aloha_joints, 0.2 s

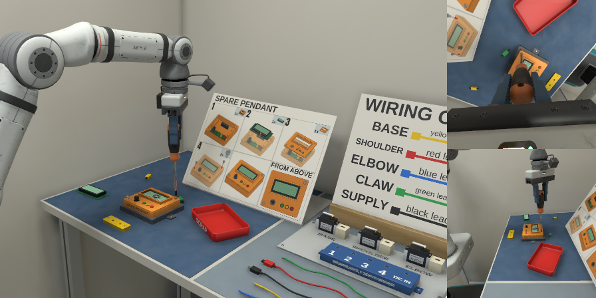R joints 6 24 73 0 83 -124, 625 -55 208, 0 0 -100, -88 -47 0, 31. Torso joints 370. Camera -247 -787 566, 79 52 -32, 56 -83 2
[0.097, 0.416, 1.282, 0.002, 1.444, -2.161, 0.29, 0.370]

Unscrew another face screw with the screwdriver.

[0.097, 0.416, 1.283, 0.002, 1.443, -1.647, 0.20, 0.370]
